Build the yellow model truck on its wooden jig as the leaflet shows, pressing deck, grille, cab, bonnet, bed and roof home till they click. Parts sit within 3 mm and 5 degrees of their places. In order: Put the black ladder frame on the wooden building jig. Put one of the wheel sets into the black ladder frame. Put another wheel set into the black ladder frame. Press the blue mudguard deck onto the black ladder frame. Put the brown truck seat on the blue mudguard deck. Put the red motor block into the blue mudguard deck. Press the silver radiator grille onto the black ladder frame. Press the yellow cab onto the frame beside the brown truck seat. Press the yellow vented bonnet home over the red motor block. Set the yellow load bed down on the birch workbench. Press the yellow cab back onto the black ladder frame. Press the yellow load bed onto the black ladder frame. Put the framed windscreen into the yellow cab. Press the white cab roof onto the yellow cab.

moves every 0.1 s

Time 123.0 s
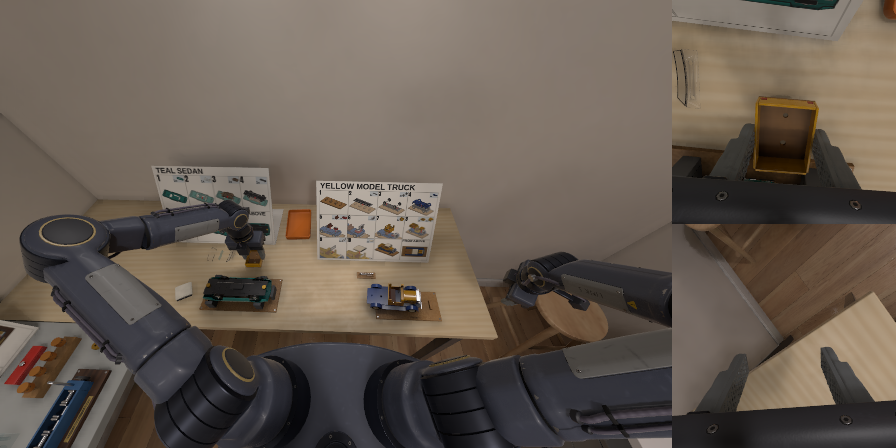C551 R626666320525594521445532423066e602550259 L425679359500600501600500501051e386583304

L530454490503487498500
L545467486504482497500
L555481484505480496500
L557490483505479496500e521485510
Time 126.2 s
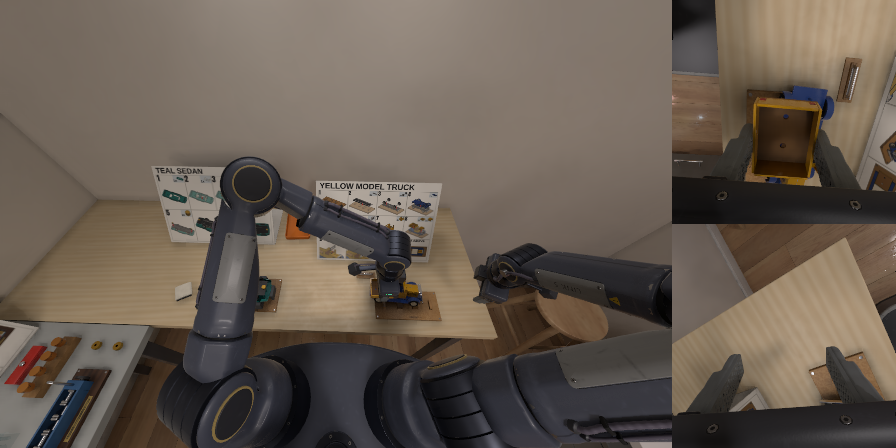C551 R599660322516596522460527412076e594544259 L529667322506600506503494600051e461570326

R437494502496486507500 L443519504505500495500
R434499502495486509500 L441522503e457495498
R436504501494486512500 L443523502499500501500e461503501
R434508500492485514500 L442526501496500503500
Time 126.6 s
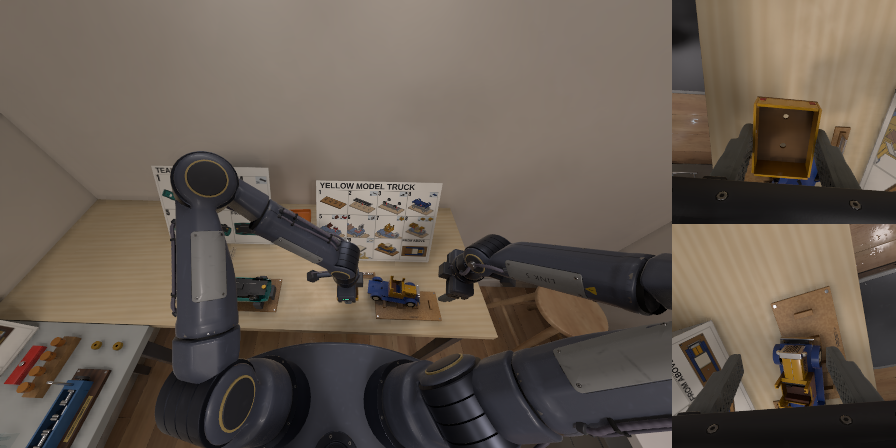C551 R571660323497599516476515404076e595545263 L504676324508599508503492600051e442567325

R436510501492486514500 L445527501495500505500
R439512501493487514500e527533539 L447528501494500506500
R455513499496490512500 L461524500495500505500
R472512499498494508500 L476520499497500504500
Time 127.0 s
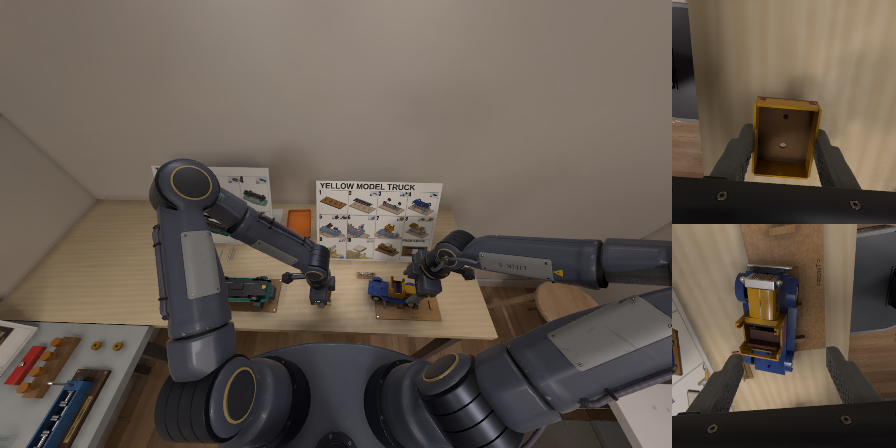C551 R549666323478597505492503400076e606558277 L485688324501600500503500600051e431572326

R487508499499497504500 L489511498
L497503499
hold
R499499499
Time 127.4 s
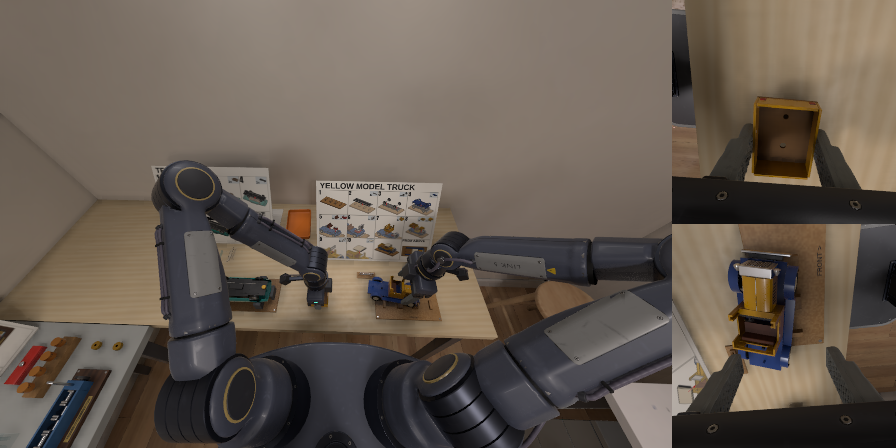C551 R547667323476597504493502400076e607561281 L483690324500600500503500600051e430573328

R499500500499501500500 L500500500
R500504506496503503500 L500504500
R501509513492506506500 L499507499500500499500
R501512517489507508500 L500508499
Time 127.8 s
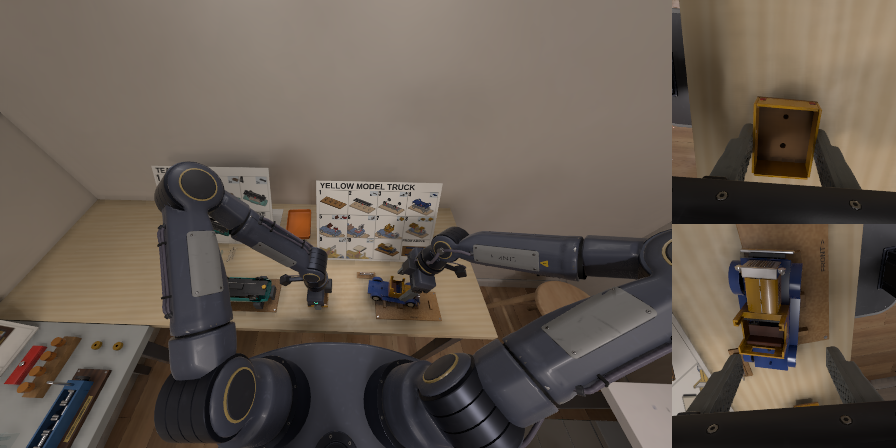C551 R547670327470595497487493401076e610566284 L483692324501600500503500600051e431574328

R500514517488508509500 L500508499
R500518512490507507500 L500508499
R500521506493505504500 L499507499
R499520501 L499504499
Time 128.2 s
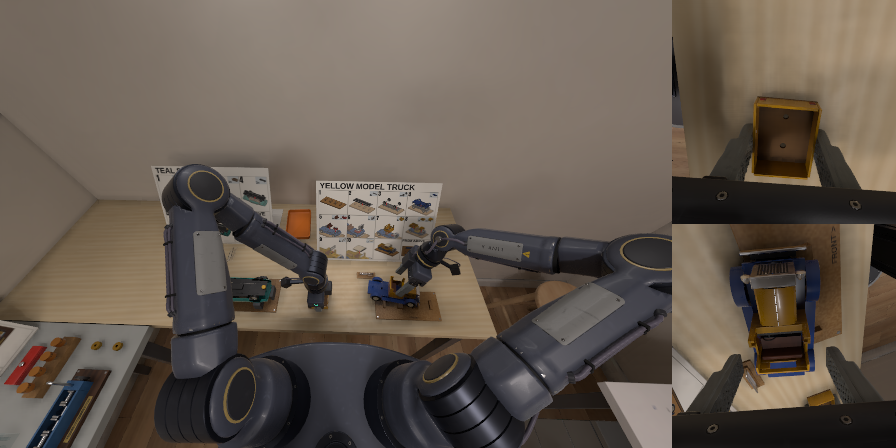C551 R547678332461591487480478404076e614580291 L483695324501600500503500600051e432577330

R499518497
R499516495500500500500 L500501499
R499515496
R499508498
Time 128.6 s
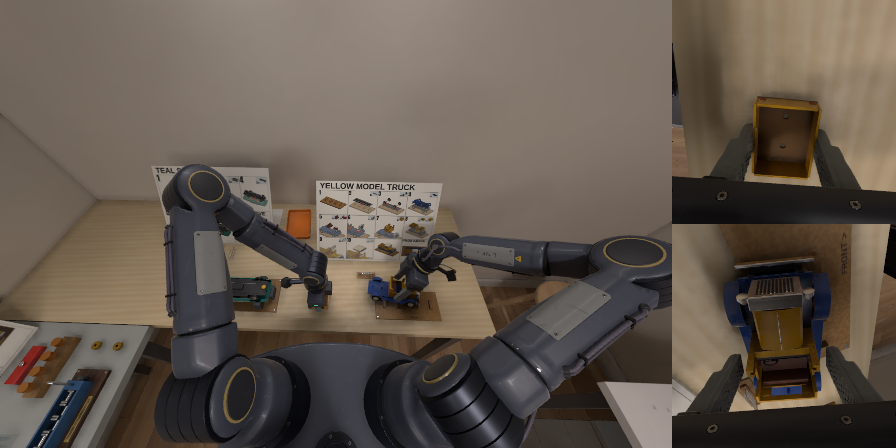C551 R547685330461591487480478405076e615585294 L483695324501600500503500600051e432577330

hold
hold
hold
R500500499500500500460 L499501499500500500516
R500500499500500500460
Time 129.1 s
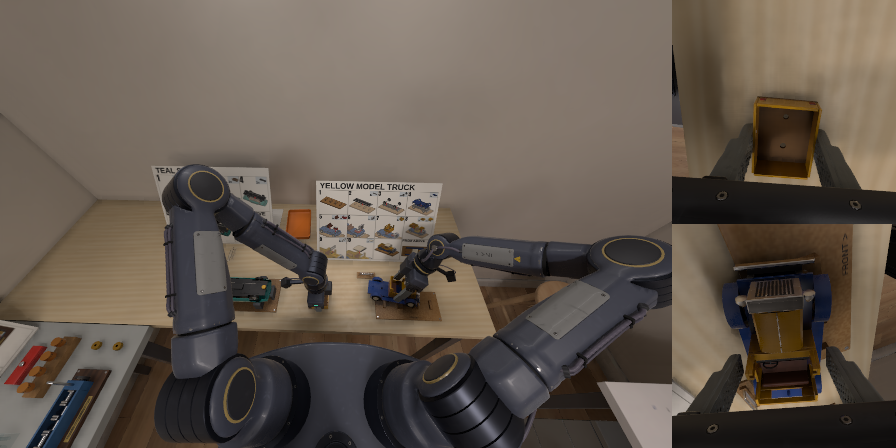C551 R547686330461591487480478405076e615585294 L483695324501600500503500600051e432577330

R500499499500500500460
R499499499
R499499499500500500460
R499499499500500500460
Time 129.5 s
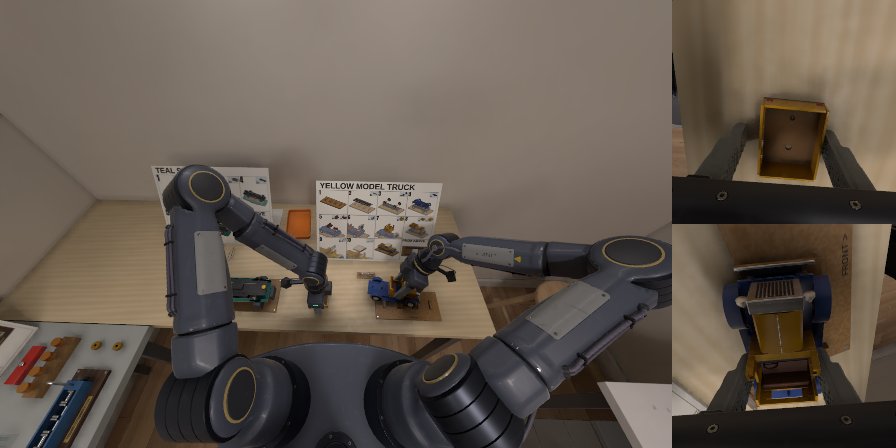C551 R547685330461591487480478405054e615585294 L483696324501600500503500600067e432577330

R499499499501500500490 L500499499
R499499499501500500490
R500499499500500500490
hold
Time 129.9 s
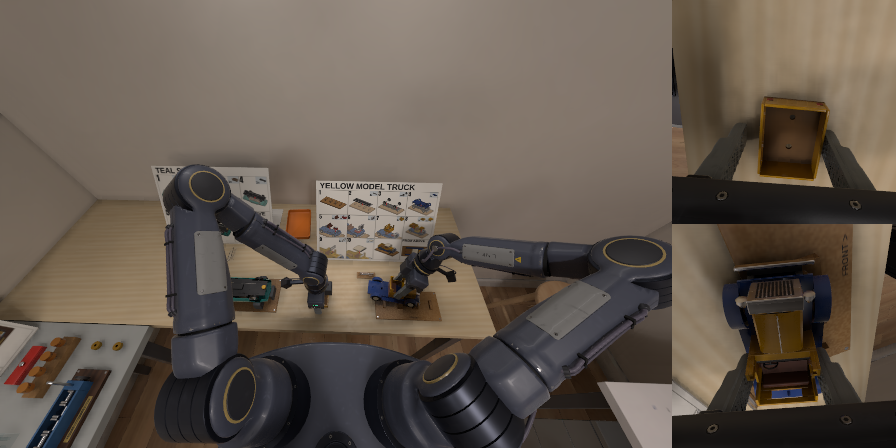C551 R547685330461591487480478404053e615585294 L483696324501600500503500600067e432577330

hold
hold
hold
R499494500501500500500 L498498502
R499488501502500500500 L498495504
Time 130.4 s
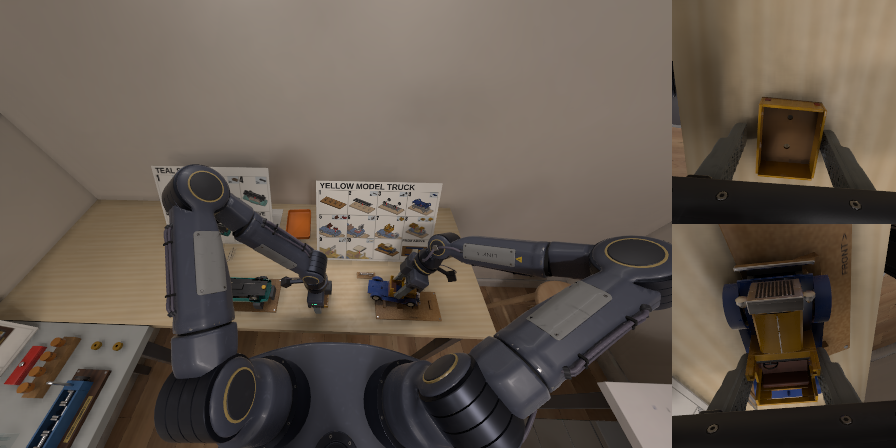C551 R547684330461591488480479404053e615584294 L483695325501600500503500600067e432577330

R499485500507499499500 L498493503
R501484497512498498500 L498493501500501501500e496499498
R504486492513496498500
R508489489511495499500
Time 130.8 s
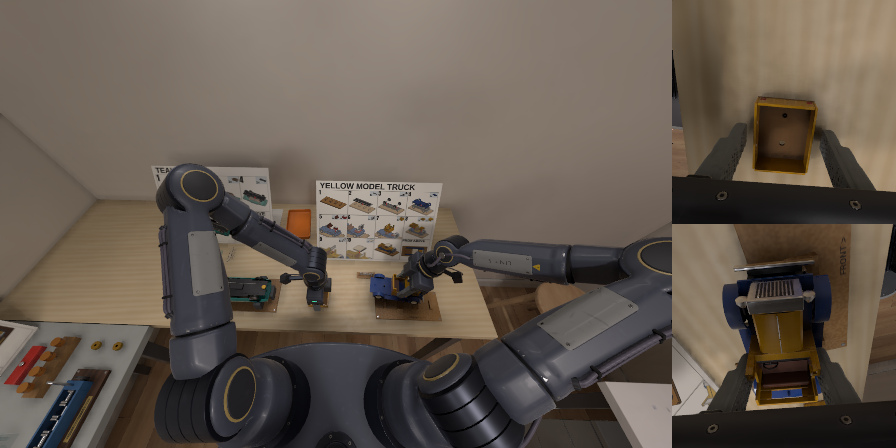C551 R549678329463593501484495401053e615576287 L483693326500600500504500600067e430576329

R513495485507494499500
R518500482503493500500
R519501481500493500500
R516501484500494500500 L500499499
